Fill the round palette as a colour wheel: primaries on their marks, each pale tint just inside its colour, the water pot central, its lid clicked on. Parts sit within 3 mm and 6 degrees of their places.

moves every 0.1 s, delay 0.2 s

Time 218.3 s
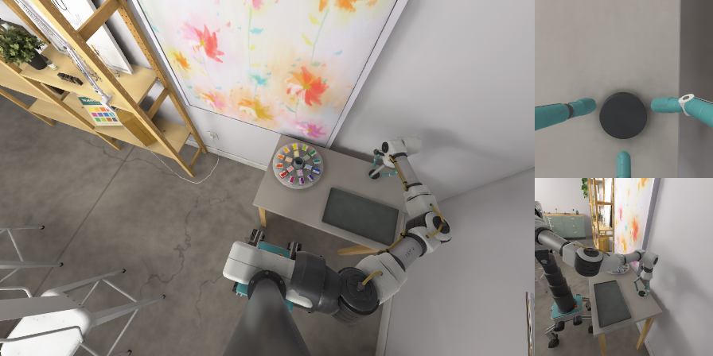C570 R642777359500600500581500558065t500461699i534519699m466519699e624686270

hold
hold
R498498499
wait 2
R499503498
R500507497
R499510498
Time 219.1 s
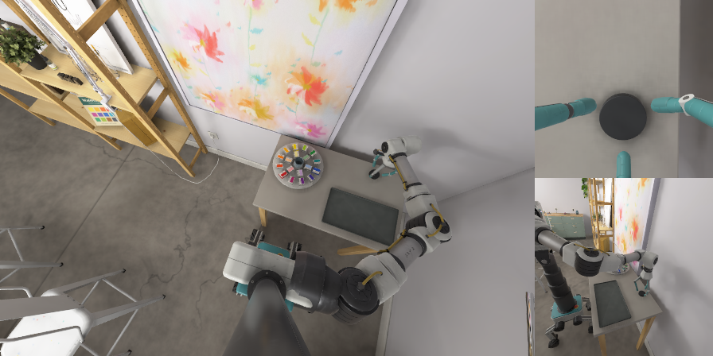C570 R642777360500600500581500558065t500461699i534519699m466519699e624686270

R499510499
R498508500
R499505499
hold
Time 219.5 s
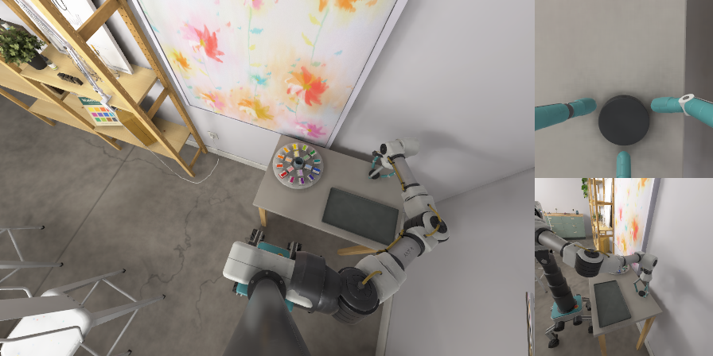C570 R642781359500600500581500558065t500461699i534519699m466519699e624688270

hold
hold
Rt500505500i496498500m504498500
Rt500511500i491495500m509495500
Rt500501500i499499500m501499500
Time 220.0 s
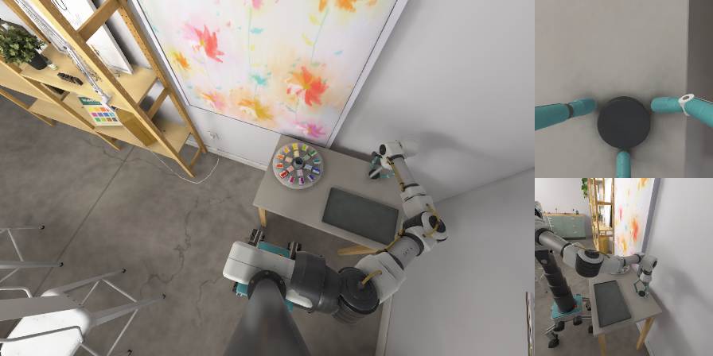C570 R642782359500600500581500558065t500461699i534519699m466519699e623688270

Rt500509498i488493498m512493498
Rt500521494i473484492m527484492
Rt500534489i459476483m541476483
R498493499t500534489i459476482m541476482
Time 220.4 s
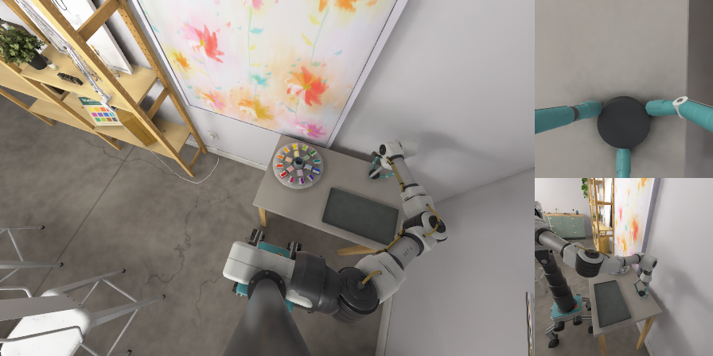C570 R642782359500600500581500558050t500468699i527516699m473516699e623688270

R498483499
R493469500t500532490
R484457501i459475482
R470455504e506484499
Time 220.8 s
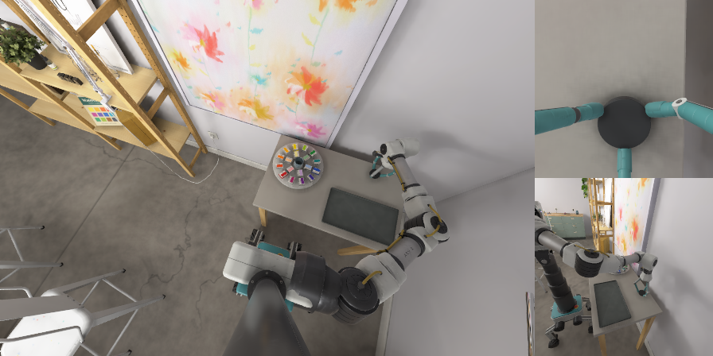C570 R642779359500600500581500558048t500470698i526516699m474516699e624688270

R455464505e503489502
R444477507e498496507
R439487507e494503510
R438492508e491505513
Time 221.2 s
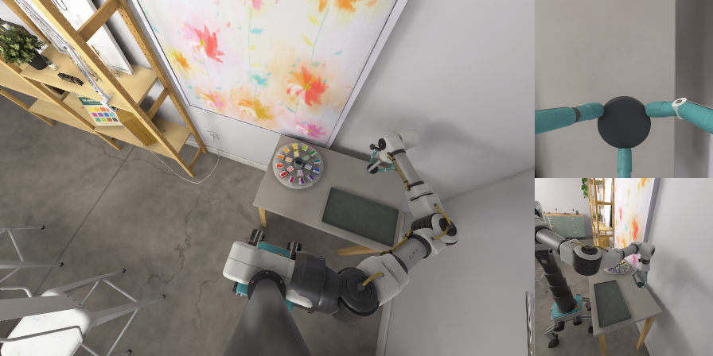C570 R630765361500600501581499558048t500470698i526516699m474516699e626683268

R437496507e489507516
R438498507e488507517
R438499507e486508519
R438498508e484507520
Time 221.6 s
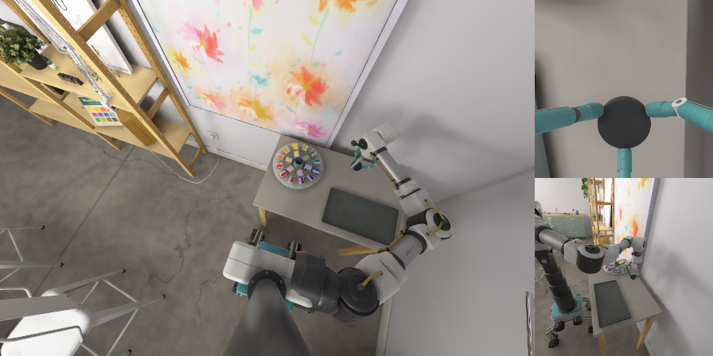C570 R608763364500600500581500558048t500470698i526516699m474516699e624684272

R438499507
R438499507
R438499507
R438499508
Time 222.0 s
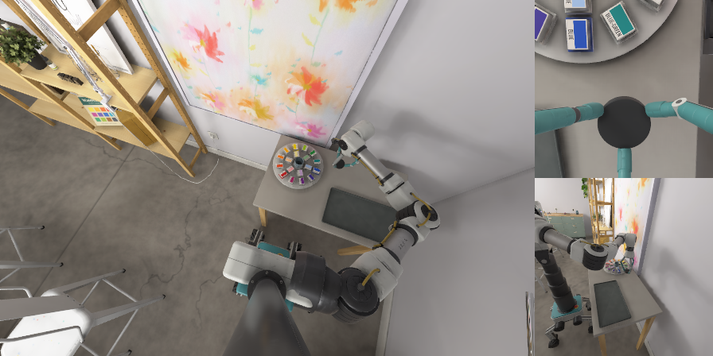C570 R586763367500600500581500558048t500470698i526516699m474516699e618687279

R438499507i460474482m540474482e474506526
R438499508e472505526
R439499508e470505526
R441501507e469506524
